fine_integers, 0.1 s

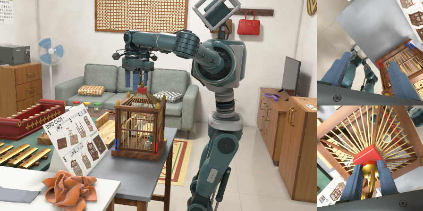R 423 2 389, 0 -1 -100, -94 35 -1, 25. L 399 330 432, 0 0 -100, 64 -76 0, 64. Base. Camera 51 1658 689, 16 -96 -24, -98 -18 5
42276,211,38906,17857,-25783,169,2498,39889,32989,43220,29498,10781,4,6377,0,0,0

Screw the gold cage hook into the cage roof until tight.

42297,127,38912,11464,-29167,145,1913,39884,32985,43212,29499,10781,8,6377,7,-23,3
